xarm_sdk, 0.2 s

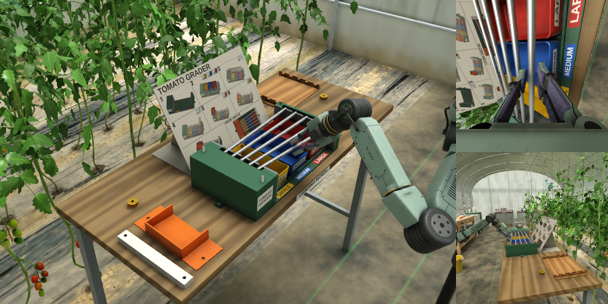R 634 242 104, 65 0 -76, -76 10 -64, 19. Base. Camera 43 1311 957, 51 -62 -59, -77 -63 0
arm.set_servo_cartesian([634.1, 241.9, 103.7, -139.9, 4.0, -94.5])
arm.set_gripper_position(135)
base.move(0.0, 0.0, 0.0)

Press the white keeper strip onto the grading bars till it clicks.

arm.set_servo_cartesian([627.4, 242.9, 114.2, -139.7, 3.4, -93.7])
arm.set_gripper_position(325)
base.move(0.0, 0.2, 0.0)
